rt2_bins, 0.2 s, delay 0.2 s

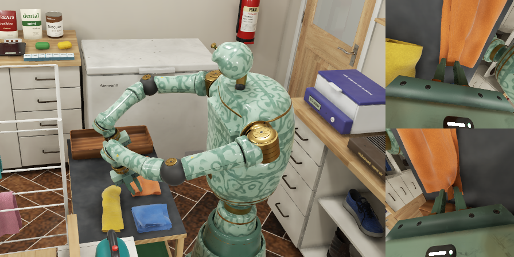R 449 -236 25, -48 -1 -87, 87 1 -48, 20. L 450 -8 26, -43 0 -90, -90 0 43, 20. Base. Camera 712 1372 1132, -28 -82 -50, -96 28 8

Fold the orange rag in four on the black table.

0 128 128 127 128 113 128 208 125 128 133 129 126 128 209 128 128 128
